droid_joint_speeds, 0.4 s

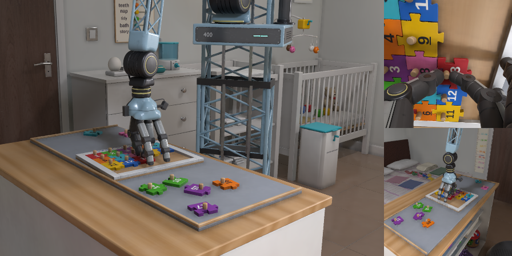R joints 13 59 -1 110 4 12 -73, 626 -141 49, 0 0 -100, 57 82 0, 6, tips 0 -19 175, 30 94 177, 0 11 178, -30 95 176. Torso joints 765. Base. Camera 1973 451 480, -93 -29 -24, -30 95 1

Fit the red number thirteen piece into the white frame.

[0.00, 0.01, 0.00, 0.00, 0.00, 0.00, 0.00, 0.95, 0.000, -0.019, 0.006, 0.000, 0.000, 0.000, 0.000, 0.028, 0.010, 0.000, 0.000, 0.000, 0.000, 0.000, 0.000, 0.000]
